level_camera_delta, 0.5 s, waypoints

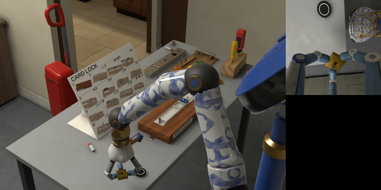R -72 1042 1028, 0 100 1, 25 1 -97, 32, tips 0 -17 131, 23 12 132, -25 13 132. Base. Camera 1151, 0 56 83, 100 0 0

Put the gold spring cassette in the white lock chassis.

R500500500500500500486t500502499i492497496m509498496 B523439498
